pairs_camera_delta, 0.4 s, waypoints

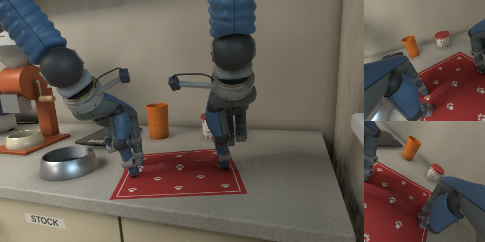R 110 98 758, 10 96 25, 8 -26 96, 0, tips 27 60 198, 30 90 201, 11 70 119, -18 64 106. L -122 111 775, 30 93 20, -8 24 -97, 16, tips 27 -38 198, 30 -89 200, 11 -70 120, -18 -65 106. Camera 1189, -6 -97 -24

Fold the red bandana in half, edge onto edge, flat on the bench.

R: position x=+0 y=+7 z=-3 rotation rx=-1.0 ry=+0.0 rz=+0.0 thumb thumb_x=+0 thumb_y=+6 thumb_z=+0 index index_x=+2 index_y=-9 index_z=-2 middle middle_x=+0 middle_y=+0 middle_z=+0 ring ring_x=+0 ring_y=+0 ring_z=+0 | L: position x=+0 y=+5 z=+1 rotation rx=+0.5 ry=+0.0 rz=-0.1 grip=-6 thumb thumb_x=-1 thumb_y=-4 thumb_z=+0 index index_x=+1 index_y=+6 index_z=-1 middle middle_x=+0 middle_y=+0 middle_z=+1 ring ring_x=+0 ring_y=-1 ring_z=+0
